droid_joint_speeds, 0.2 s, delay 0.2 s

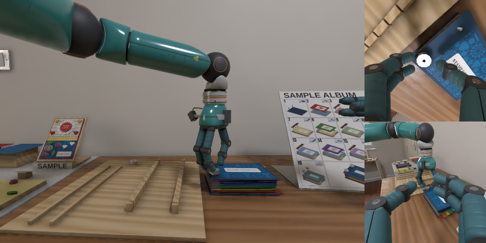R joints 88 21 4 34 105 -99 8, 631 -14 214, -21 98 0, 98 21 0, 26, tips 0 -22 145, 12 21 147, -12 21 146. L joints 109 66 -85 85 -82 79 32, 580 244 74, 1 -1 -100, 98 -19 1, 33, tips 0 26 146, 12 -25 147, -12 -24 147. Torso joints 399. Base. Head 36 4. Camera 172 53 212, 81 58 -8, 58 -81 0

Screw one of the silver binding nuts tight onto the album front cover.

[0.00, 0.00, 0.00, 0.00, 0.00, 0.00, 0.00, 0.79, 0.000, 0.000, 0.000, 0.000, 0.000, 0.000, 0.000, 0.000, 0.000, 0.03, -0.02, -0.04, -0.03, 0.03, 0.02, 2.20, 0.74, 0.000, 0.000, 0.000, 0.000, 0.000, 0.000, 0.000, 0.000, 0.000, 0.000, 0.000, 0.000, 0.00, 0.00, 0.00]
